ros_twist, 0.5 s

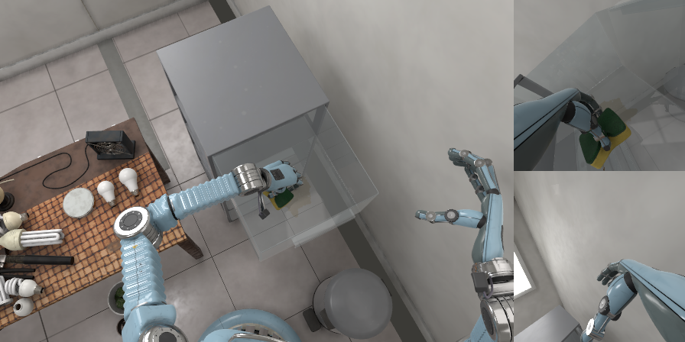R 548 -213 1188, 27 82 -50, 96 -23 14, 108, tips 16 23 126, 25 155 127, 7 155 127, -11 156 122, -28 156 103. L 579 86 732, -20 19 -96, -72 64 28, 42, tips 16 -56 128, 25 -116 128, 6 -114 128, -11 -110 123, -28 -111 106. Camera 229 39 1899, 31 11 -94, 32 -95 0

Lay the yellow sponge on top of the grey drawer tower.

right_twist: {linear: {x: 0.000, y: 0.001, z: 0.000}, angular: {x: 0.00, y: 0.00, z: 0.00}}
right_gripper: {position: 0.108}
right_thumb: {thumb_x: 0.000, thumb_y: 0.000, thumb_z: 0.000}
right_index: {index_x: 0.000, index_y: 0.000, index_z: 0.000}
right_middle: {middle_x: 0.000, middle_y: 0.000, middle_z: 0.000}
right_ring: {ring_x: 0.000, ring_y: 0.000, ring_z: 0.000}
right_little: {little_x: 0.000, little_y: 0.000, little_z: 0.000}
left_twist: {linear: {x: 0.094, y: -0.043, z: 0.187}, angular: {x: -0.07, y: -0.07, z: 0.00}}
left_gripper: {position: 0.028}
left_thumb: {thumb_x: 0.000, thumb_y: 0.000, thumb_z: 0.000}
left_index: {index_x: 0.000, index_y: 0.000, index_z: 0.000}
left_middle: {middle_x: 0.000, middle_y: 0.000, middle_z: 0.000}
left_ring: {ring_x: 0.000, ring_y: 0.000, ring_z: 0.000}
left_little: {little_x: 0.000, little_y: 0.000, little_z: 0.000}
